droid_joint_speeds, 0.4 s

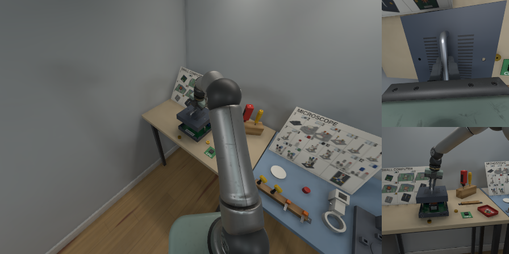R joints -7 44 -6 75 11 49 44, 710 50 171, 22 8 -97, -71 -67 -21, 11. Torso joints 588. Head -5 46. Camera 13 143 741, 69 -6 -72, -8 -100 0

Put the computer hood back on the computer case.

[0.03, 0.12, 0.02, 0.11, 0.03, -0.23, -0.05, 1.00, 0.000, 0.00, 0.00]
